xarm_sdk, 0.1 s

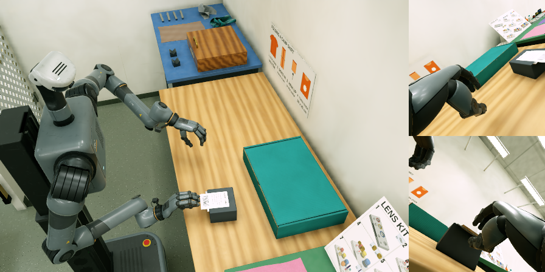R 433 -120 73, 96 -12 -27, 26 -4 96, 28, tips 17 25 124, 26 69 125, 6 69 125, -15 69 121. L 499 142 143, 26 -25 -93, -87 35 -34, 39, tips 17 -19 124, 26 -75 124, 6 -75 124, -15 -75 121. Base. Camera 355 -935 1214, 12 72 -69, 97 -23 -6
right.set_servo_cartesian([433.4, -119.6, 73.0, 105.4, -0.3, 82.6])
right.set_gripper_position(248)
right.move_thumb(16.8, 24.6, 123.6)
right.move_index(25.5, 68.9, 124.9)
right.move_middle(5.6, 69.4, 124.5)
right.move_ring(-14.6, 69.3, 121.1)
left.set_servo_cartesian([499.0, 142.5, 143.5, -160.1, -7.5, -114.4])
left.set_gripper_position(348)
left.move_thumb(17.2, -18.7, 123.7)
left.move_index(26.1, -74.5, 124.4)
left.move_middle(5.6, -74.5, 124.1)
left.move_ring(-15.1, -75.4, 120.9)
base.move(0.0, 0.0, 0.0)

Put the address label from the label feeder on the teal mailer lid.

right.set_servo_cartesian([436.3, -119.6, 72.9, 105.5, -0.3, 82.6])
right.set_gripper_position(198)
right.move_thumb(16.8, 29.6, 122.6)
right.move_index(25.5, 64.9, 123.9)
right.move_middle(5.6, 68.4, 123.5)
right.move_ring(-14.6, 68.3, 121.1)
left.set_servo_cartesian([499.1, 142.5, 143.4, -160.1, -7.6, -114.4])
left.set_gripper_position(352)
left.move_thumb(17.2, -18.4, 123.7)
left.move_index(26.0, -74.7, 124.4)
left.move_middle(5.6, -74.0, 124.2)
left.move_ring(-15.3, -75.2, 120.8)
